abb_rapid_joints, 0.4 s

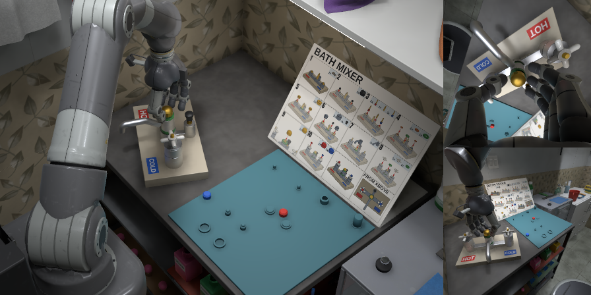R joints -40 49 -3 81 -12 58 -6, 568 399 140, 0 1 -100, 90 44 1, 40, tips 0 -32 176, 30 30 178, 0 31 178, -30 30 178. Torso joints 878. Base. Camera -219 -719 1343, 47 53 -71, 75 -66 0
MoveAbsJ [-40.2,48.8,-3.3,81.2,-12.0,58.1,-6.1], vmax, fine, tool0;
g_MoveTo 39.8;
Set_thumb [0.0,-32.2,175.6];
Set_index [30.3,29.8,177.9];
Set_middle [0.0,30.9,178.4];
Set_ring [-30.3,30.3,177.7];
Set_torso [878.0];
Set_base [0.0,0.0,0.0];

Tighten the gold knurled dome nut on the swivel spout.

MoveAbsJ [-32.8,49.3,7.6,80.7,-22.8,58.7,-46.3], vmax, fine, tool0;
g_MoveTo 39.9;
Set_thumb [0.0,-32.6,175.5];
Set_index [30.3,29.9,177.9];
Set_middle [0.0,30.5,178.3];
Set_ring [-30.3,30.4,177.6];
Set_base [0.1,0.0,0.0];
